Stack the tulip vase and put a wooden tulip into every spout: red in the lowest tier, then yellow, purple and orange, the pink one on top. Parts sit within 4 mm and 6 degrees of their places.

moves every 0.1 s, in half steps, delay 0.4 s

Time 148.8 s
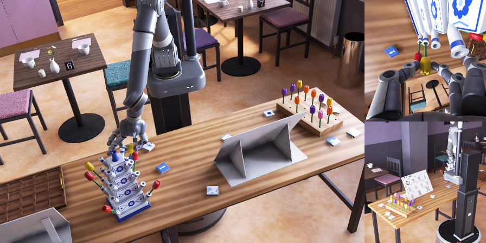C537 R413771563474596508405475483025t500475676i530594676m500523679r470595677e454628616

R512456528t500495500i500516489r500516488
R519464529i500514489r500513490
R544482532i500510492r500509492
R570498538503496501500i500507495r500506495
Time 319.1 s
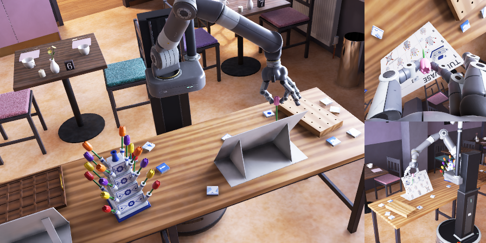C537 R583751605510599489596488474021t500476676i530597676m500521678r470595677e490634618

R402472463
R402474463
R400474464
R400474464
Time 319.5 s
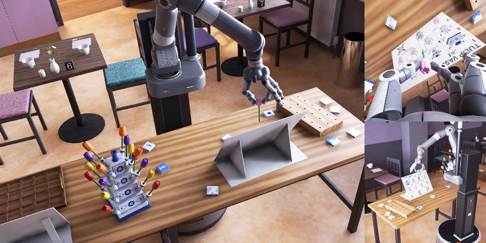C537 R559743596509599490596488474021t500476676i530597676m500521678r470595677e473625625

R401474461
R401476461502500504500
R401476461
R399478462
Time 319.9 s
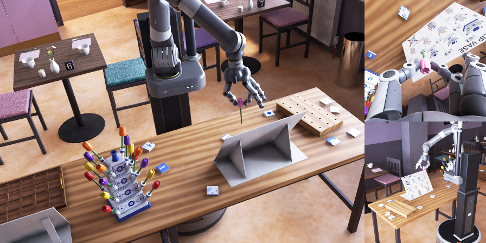C537 R537738588509599490596489474021t500477676i530597676m500520678r470595677e461618639

R401478461
R401478461
R401478461
R401480461
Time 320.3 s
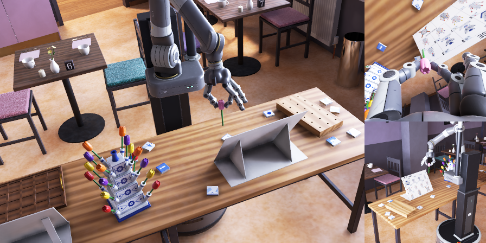C537 R515732579508599490596490474021t500477676i530597676m500520678r470595677e461615655

R401480459
R400480458
R401480459501502502500
R402478459
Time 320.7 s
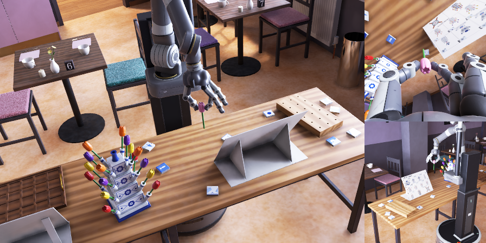C537 R493728571508599490596490474022t500476676i530597676m500521678r470595677e462615662

R402480459
R402480459
R402478457
R403478456
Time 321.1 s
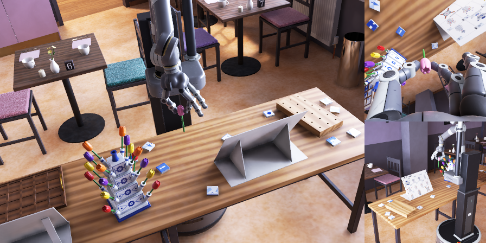C537 R471723562508599491596490473022t500476676i530597676m500521678r470595677e459615659

R403480456501500502500
R405478455e449510461
R405476455
R403476456
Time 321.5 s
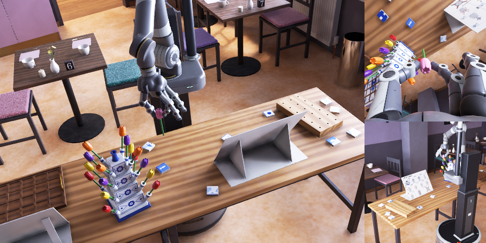C537 R450718553508599491596490473022t500476676i530597676m500521678r470594677e453615652

R407478454
R408476452
R411478453
R419482458
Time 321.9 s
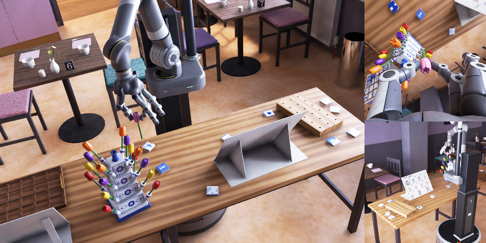C537 R429713543507599492596491473022t500476676i530597676m500521678r470594677e442617644

R445498473
R474510485
R493510494
hold
